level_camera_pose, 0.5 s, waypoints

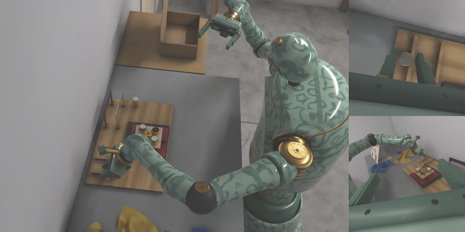R 206 908 1178, -52 12 -84, -85 1 53, 110. L -180 1172 743, -57 82 4, 9 1 100, 33. Camera 1234, 4 75 65, 100 -6 0
R552727544448512416415501553110 L455793436443582504509501600033

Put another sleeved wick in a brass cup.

L455787436443582505509500600000
